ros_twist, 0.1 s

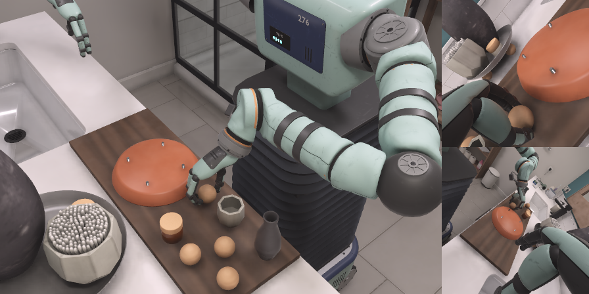R 481 -298 197, 0 0 -100, 7 100 0, 81, tips 13 -10 103, 18 89 104, 3 90 105. L 436 127 36, 0 0 -100, -99 10 0, 31, tips 13 -17 104, 18 -61 105, 3 -60 105. Base. Camera 771 604 696, -45 -58 -68, -79 61 0

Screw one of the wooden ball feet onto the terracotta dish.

right_twist: {linear: {x: 0.000, y: 0.000, z: 0.000}, angular: {x: 0.00, y: 0.00, z: 0.00}}
right_gripper: {position: 0.081}
right_thumb: {thumb_x: 0.000, thumb_y: 0.000, thumb_z: 0.000}
right_index: {index_x: 0.000, index_y: 0.000, index_z: 0.000}
right_middle: {middle_x: 0.000, middle_y: 0.000, middle_z: 0.000}
left_twist: {linear: {x: -0.006, y: -0.007, z: 0.100}, angular: {x: 0.00, y: 0.00, z: 0.17}}
left_gripper: {position: 0.016}
left_thumb: {thumb_x: 0.001, thumb_y: -0.014, thumb_z: 0.001}
left_index: {index_x: 0.000, index_y: 0.000, index_z: 0.000}
left_middle: {middle_x: 0.000, middle_y: 0.000, middle_z: 0.000}
cmd_vel: {linear: {x: 0.000, y: 0.000}, angular: {z: 0.00}}
